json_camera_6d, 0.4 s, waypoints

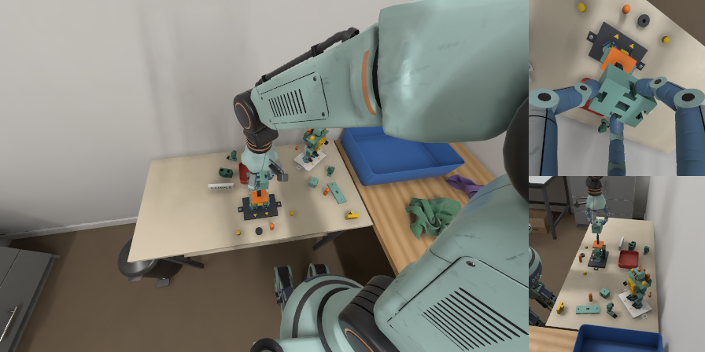R -14 5 546, -1 53 85, -99 12 -9, 46, tips 0 -29 146, 27 16 146, -28 16 146. Base. Camera 705, 0 -53 -85
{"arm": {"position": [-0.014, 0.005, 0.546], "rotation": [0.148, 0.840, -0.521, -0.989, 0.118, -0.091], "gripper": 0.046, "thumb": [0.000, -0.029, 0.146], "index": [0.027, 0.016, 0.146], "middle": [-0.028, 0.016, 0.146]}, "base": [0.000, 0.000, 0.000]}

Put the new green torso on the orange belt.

{"arm": {"position": [-0.013, 0.010, 0.555], "rotation": [0.148, 0.840, -0.523, -0.989, 0.122, -0.083], "gripper": 0.031, "thumb": [0.000, -0.020, 0.143], "index": [0.013, 0.010, 0.141], "middle": [-0.013, 0.009, 0.141]}, "base": [0.000, 0.000, 0.000]}
